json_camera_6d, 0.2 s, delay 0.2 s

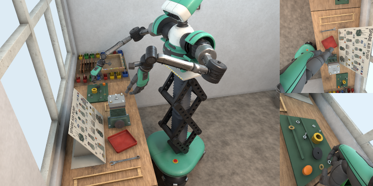R -357 -91 1978, 4 83 56, -71 42 -57, 15, tips 17 26 106, 17 68 108, 7 44 74, -10 41 66, -21 39 59. L -54 -62 1178, -62 0 78, -27 -94 -22, 10, tips 69 -88 87, 29 -109 120, 5 -116 127, -18 -110 121, -41 -93 104. Base. Camera 1057, -4 -83 -56
{"right": {"position": [-0.357, -0.091, 1.978], "rotation": [0.705, 0.369, -0.605, -0.708, 0.418, -0.569], "gripper": 0.015, "thumb": [0.017, 0.026, 0.106], "index": [0.017, 0.068, 0.108], "middle": [0.007, 0.044, 0.074], "ring": [-0.010, 0.041, 0.066], "little": [-0.021, 0.039, 0.059]}, "left": {"position": [-0.054, -0.062, 1.178], "rotation": [-0.733, 0.350, -0.583, -0.274, -0.937, -0.218], "gripper": 0.010, "thumb": [0.069, -0.088, 0.087], "index": [0.029, -0.109, 0.120], "middle": [0.005, -0.116, 0.127], "ring": [-0.018, -0.110, 0.121], "little": [-0.041, -0.093, 0.104]}, "base": [0.000, 0.000, 0.000]}

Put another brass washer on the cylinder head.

{"right": {"position": [-0.357, -0.071, 1.993], "rotation": [0.705, 0.369, -0.605, -0.708, 0.418, -0.569], "gripper": 0.015, "thumb": [0.018, 0.025, 0.106], "index": [0.017, 0.068, 0.107], "middle": [0.007, 0.044, 0.075], "ring": [-0.010, 0.040, 0.066], "little": [-0.022, 0.039, 0.059]}, "left": {"position": [-0.054, -0.062, 1.178], "rotation": [-0.733, 0.350, -0.583, -0.274, -0.937, -0.218], "gripper": 0.010, "thumb": [0.068, -0.087, 0.087], "index": [0.029, -0.110, 0.120], "middle": [0.005, -0.117, 0.127], "ring": [-0.018, -0.110, 0.121], "little": [-0.041, -0.093, 0.105]}, "base": [0.000, 0.000, 0.000]}
